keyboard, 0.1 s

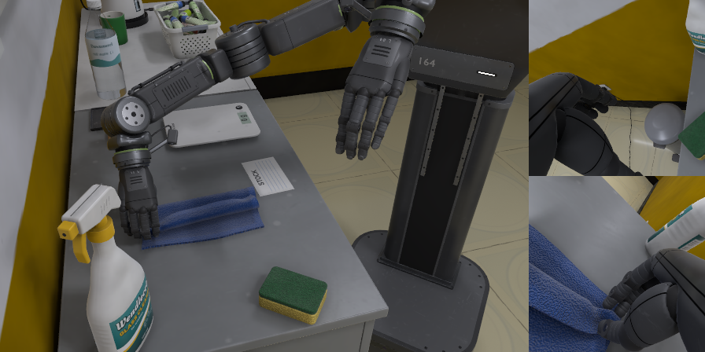R -203 598 657, 1 100 -2, 27 -2 -96, 11, tips 12 27 104, 18 50 106, 3 51 106, -12 49 103, -25 51 93. L 121 319 537, 0 100 0, 49 0 87, 81, tips 13 10 103, 18 -89 104, 3 -90 105, -11 -90 102, -24 -88 86. Camera 622, 0 59 81, 100 0 0

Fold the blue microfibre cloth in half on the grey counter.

R> r1 s2 z22 index 0 1 0 middle -1 1 0 ring 0 -1 0
